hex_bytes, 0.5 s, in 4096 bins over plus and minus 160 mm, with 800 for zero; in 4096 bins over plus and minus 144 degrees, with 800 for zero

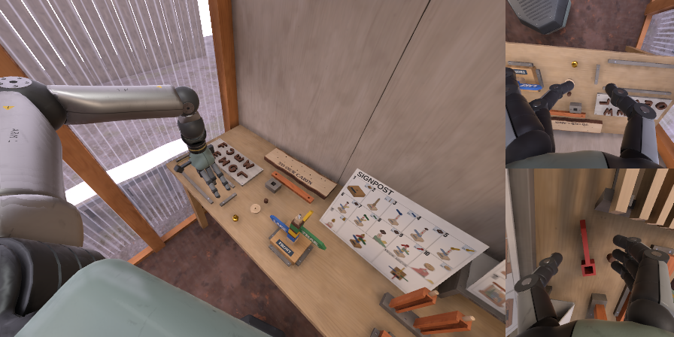R 738 732 -37, 12 98 -14, -50 -6 -86, 78, tips 0 -53 145, 23 43 146, 0 43 146, -23 42 146. L -176 552 472, 2 100 -3, -70 4 72, 48, tips 0 34 145, 23 -102 129, 0 -32 147, -23 -102 129. Base. Camera 835, 0 72 69, 100 0 0

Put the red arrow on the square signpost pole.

7FC7F886D800800800A4B8008AC80580077180180077280180077F8017FD7FD8008008008009D2800800800800800800800800800800800800800800800
